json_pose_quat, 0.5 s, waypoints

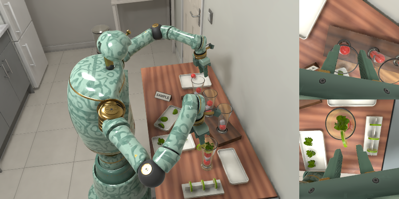R 441 -316 240, 17 5 -98, 25 -97 -1, 29. L 584 183 224, 20 5 -98, 31 -95 1, 38. Base. Camera 228 -1043 1083, 2 77 -64, 99 -9 -8
{"right": {"position": [0.441, -0.316, 0.240], "rotation": [0.015, -0.988, -0.128, -0.089], "gripper": 0.029}, "left": {"position": [0.584, 0.183, 0.224], "rotation": [0.012, -0.983, -0.155, -0.102], "gripper": 0.038}, "base": [0.000, 0.000, 0.000]}

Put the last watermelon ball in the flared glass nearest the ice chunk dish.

{"right": {"rotation": [0.014, -0.988, -0.128, -0.089]}, "left": {"position": [0.582, 0.368, 0.162], "rotation": [0.037, -0.910, -0.404, -0.088]}}
